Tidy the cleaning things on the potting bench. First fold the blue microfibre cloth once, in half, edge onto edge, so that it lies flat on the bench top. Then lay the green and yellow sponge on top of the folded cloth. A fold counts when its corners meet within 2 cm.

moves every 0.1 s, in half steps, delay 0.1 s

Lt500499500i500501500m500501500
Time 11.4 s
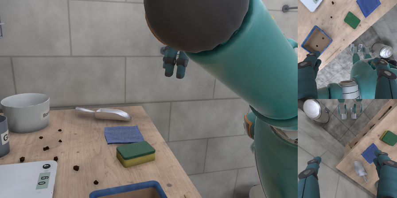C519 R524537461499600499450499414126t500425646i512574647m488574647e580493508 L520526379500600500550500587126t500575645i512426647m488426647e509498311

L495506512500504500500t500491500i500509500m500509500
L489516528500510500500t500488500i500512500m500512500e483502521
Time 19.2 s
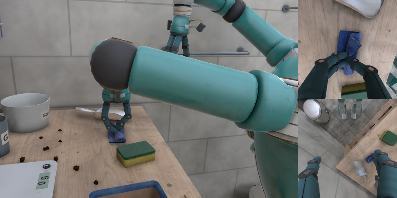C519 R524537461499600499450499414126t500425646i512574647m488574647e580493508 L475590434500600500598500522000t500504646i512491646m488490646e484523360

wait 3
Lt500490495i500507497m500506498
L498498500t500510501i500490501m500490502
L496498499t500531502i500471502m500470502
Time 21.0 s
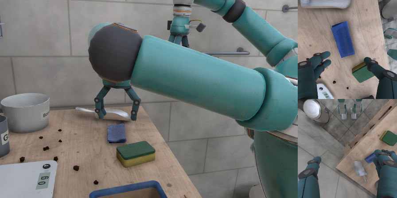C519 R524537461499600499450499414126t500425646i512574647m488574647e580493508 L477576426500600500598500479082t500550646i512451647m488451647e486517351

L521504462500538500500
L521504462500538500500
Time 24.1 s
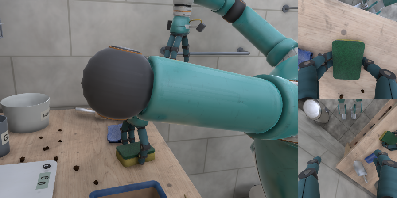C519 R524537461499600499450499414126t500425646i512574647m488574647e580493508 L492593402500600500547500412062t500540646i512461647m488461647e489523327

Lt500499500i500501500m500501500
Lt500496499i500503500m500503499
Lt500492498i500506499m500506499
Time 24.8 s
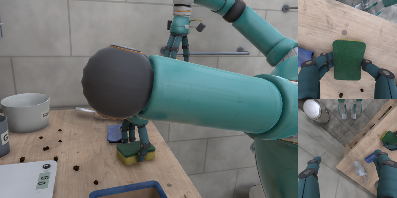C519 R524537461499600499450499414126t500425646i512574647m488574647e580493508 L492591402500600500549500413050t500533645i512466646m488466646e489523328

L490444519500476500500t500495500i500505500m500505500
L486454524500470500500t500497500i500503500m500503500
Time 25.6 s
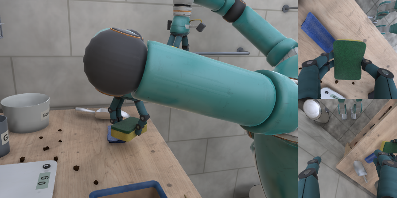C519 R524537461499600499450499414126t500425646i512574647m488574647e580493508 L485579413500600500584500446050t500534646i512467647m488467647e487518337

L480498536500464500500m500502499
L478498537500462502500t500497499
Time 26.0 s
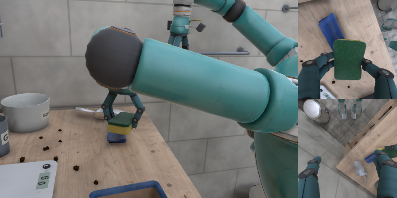C519 R524537461499600499450499414126t500425646i512574647m488574647e580493508 L481578421500600500596500472052t500535646i512466647m488466647e486518346

L482502534500464500500
L480506534502464500500
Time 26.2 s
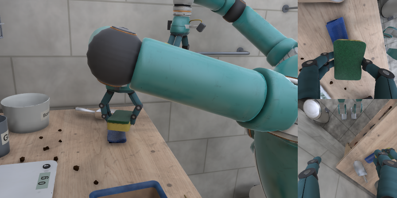C519 R524537461499600499450499414126t500425646i512574647m488574647e580493508 L479579426500600500599500486052t500536646i512466647m488466647e485518350

L476512541502464501500
L476516541500468500500
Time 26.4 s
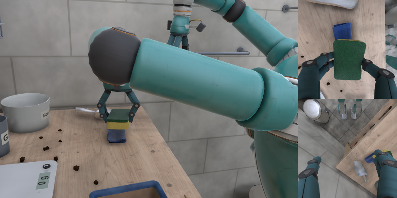C519 R524537461499600499450499414126t500425646i512574647m488574647e580493508 L476579429500600500600500499052t500536646i512466647m488466647e485519354

L482516534500476500500t500497500e501504537
L489512521500484502500e502500522
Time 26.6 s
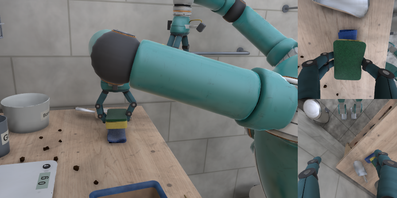C519 R524537461499600499450499414126t500425646i512574647m488574647e580493508 L474581434500600500599500511052t500536646i512466647m488466647e485520359

Le501498510
hold
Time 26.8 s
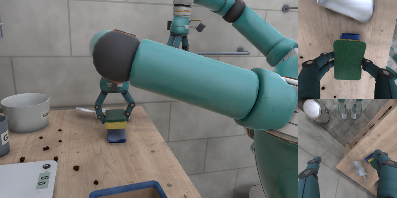C519 R524537461499600499450499414126t500425646i512574647m488574647e580493508 L473583436500600500599500516053t500536646i512466647m488466647e485520362

hold
hold
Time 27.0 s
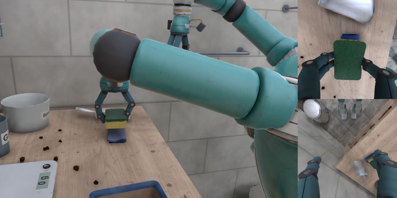C519 R524537461499600499450499414126t500425646i512574647m488574647e580493508 L473582436499600500599501516053t500536646i512466647m488466647e485520362

hold
L502514501
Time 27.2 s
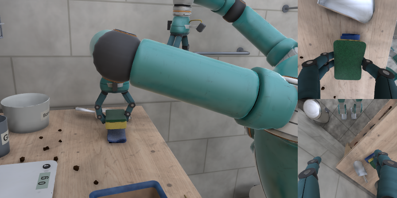C519 R524537461499600499450499414126t500425646i512574647m488574647e580493508 L473582436499600500599501516053t500536646i512466647m488466647e485520362

L502526501
L502530501
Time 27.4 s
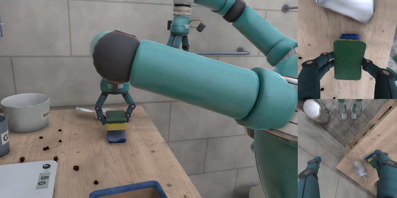C519 R524537461499600499450499414126t500425646i512574647m488574647e580493508 L473584436499600500599501516053t500536646i512466647m488466647e485520362

L502524501
L502520501
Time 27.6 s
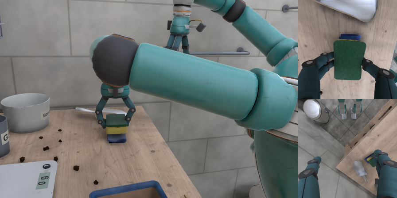C519 R523537461499600499450499414126t500425646i512574647m488574647e580493508 L473587436499600500599501516053t500536646i512466647m488466647e485522362

L500518500
hold
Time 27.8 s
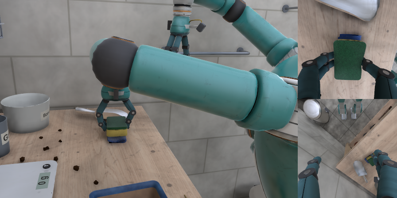C519 R524537461499600499450499414126t500425646i512574647m488574647e580493508 L474589436499600500599501516053t500536646i512466647m488466647e485523362

L500504500
hold
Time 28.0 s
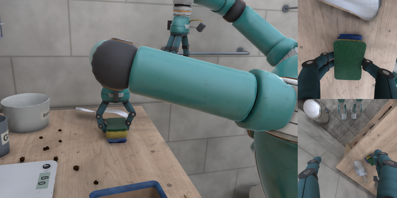C519 R524537461499600499450499414126t500425646i512574647m488574647e580493508 L473590436499600500599501516053t500536646i512466647m488466647e484524362

L500500500
hold
Lt500497500i500501500m500502500
L500498500t500506501i500493501m500493501
Lt500518500i500481500m500481500
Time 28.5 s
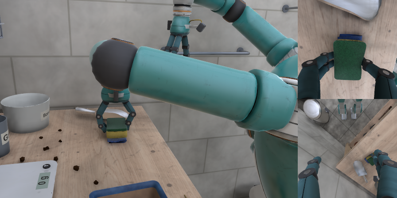C519 R524537461499600499450499414126t500425646i512574647m488574647e580493508 L473590436499600500599501516054t500537646i512466647m488465647e484524362

L500498500t500523499i500476499m500476499
Lt500519499i500481499
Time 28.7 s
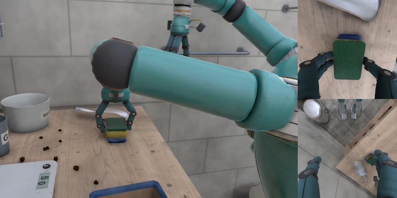C519 R524537461499600499450499414126t500425646i512574647m488574647e580493508 L474590436499600500599501516076t500547647i512455648m488454648e484524362

L500498500i500489499
L500490500
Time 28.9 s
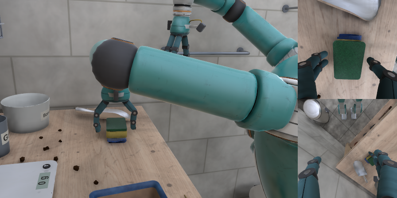C519 R524537461499600499450499414126t500425646i512574647m488574647e580493508 L474590436499600500599501516100t500560646i512442647m488442647e484524362

L500472500m500498500
L500452500
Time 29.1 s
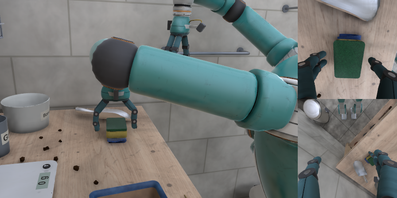C519 R524537461499600499450499414126t500425646i512574647m488574647e580493508 L473588436499600500599501516104t500561646i512440647m488440646e484523362

L503434497500500498500
L508422492
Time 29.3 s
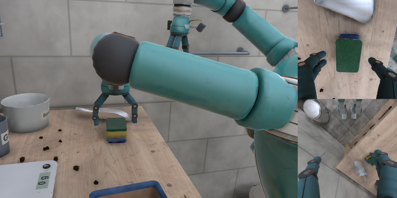C519 R524537461499600499450499414126t500425646i512574647m488574647e580493508 L474582436500600500599500516105t500562646i512440647m488439647e485521362

L517422477
L528428466e512458466
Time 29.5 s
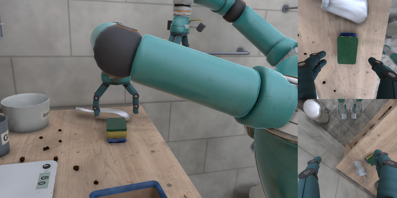C519 R524537461499600499450499414126t500425646i512574647m488574647e580493508 L475573435500600500599500516105t500562646i512440647m488439647e486518361

L535436458
L533444459
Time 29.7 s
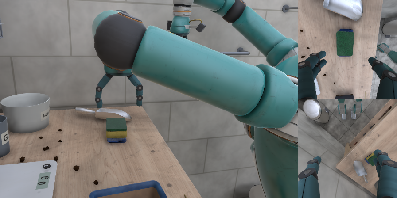C519 R524537461499600499450499414126t500425646i512574647m488574647e580493508 L478566431500600500599500516105t500562646i512440647m488439647e487513357

L525458469
L515478480
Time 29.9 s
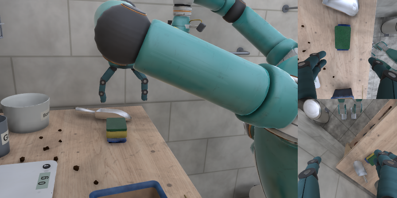C519 R524537461499600499450499414126t500425646i512574647m488574647e580493508 L481560426500600500599500516105t500562646i512440647m488439647e488510353

L506490492
hold
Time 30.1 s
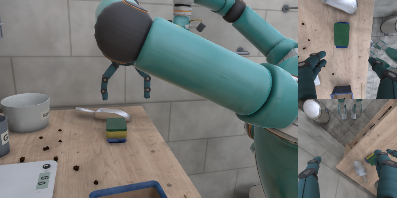C519 R524537461499600499450499414126t500425646i512574647m488574647e580493508 L483558424500600500599500516105t500562646i512440647m488439647e489509350

hold
L500502500
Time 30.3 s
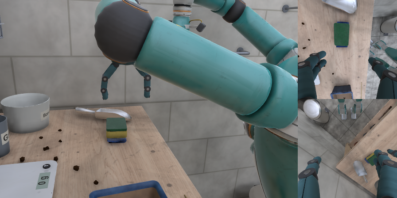C519 R524537461499600499450499414126t500425646i512574647m488574647e580493508 L483558425500600500599500516105t500562646i512440647m488439647e489508350

hold
hold
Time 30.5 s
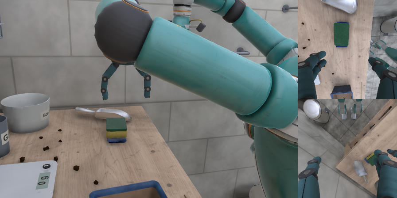C519 R524537461499600499450499414126t500425646i512574647m488574647e580493508 L483558425500600500599500516105t500562646i512440647m488439647e489509350

L500500500
hold
